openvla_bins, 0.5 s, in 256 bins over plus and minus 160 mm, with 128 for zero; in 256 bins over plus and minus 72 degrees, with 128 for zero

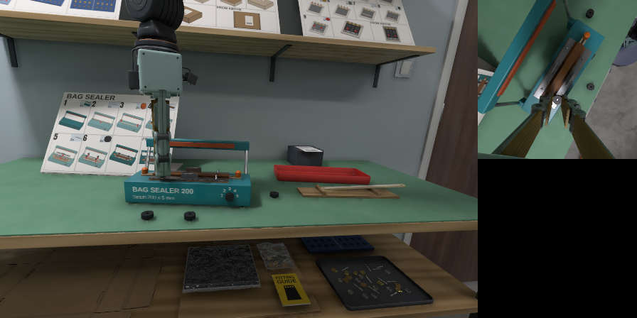R -183 13 534, -4 97 23, 42 22 -88, 22. Base. Camera 237, 4 -97 -23

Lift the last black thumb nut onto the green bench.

128 128 128 131 55 111 24 128 128 128
